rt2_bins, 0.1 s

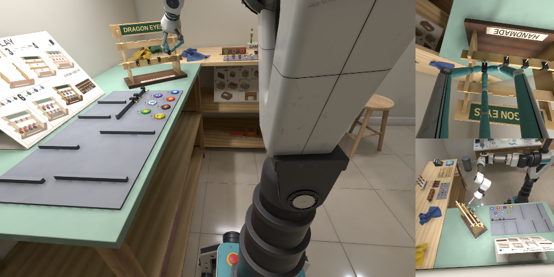R 419 -762 965, 36 -59 -72, 93 26 25, 10, tips 0 -14 198, 10 6 199, -6 4 197. Base. Camera 118 256 1143, 10 -81 -58, -99 -9 -5

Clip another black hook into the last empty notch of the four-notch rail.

0 128 128 125 128 128 128 255 128 128 128 128 128 128 128 128 128 128 128 128
